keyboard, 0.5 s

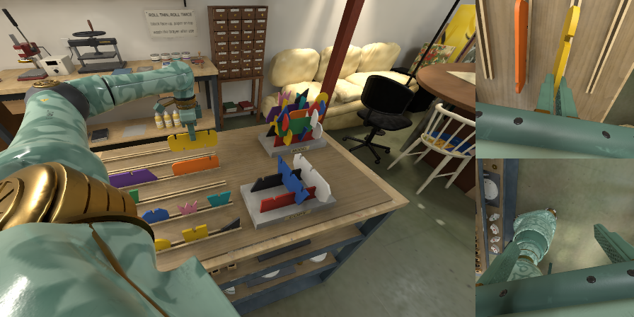R 413 229 -88, 0 100 0, 69 0 -72, 110. L -167 384 568, 1 100 1, -24 -1 97, 5. Base. Head 46 41. Camera 522, 0 66 76, 100 0 0

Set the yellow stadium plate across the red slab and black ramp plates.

L> d94 r28 s74 e34 x5
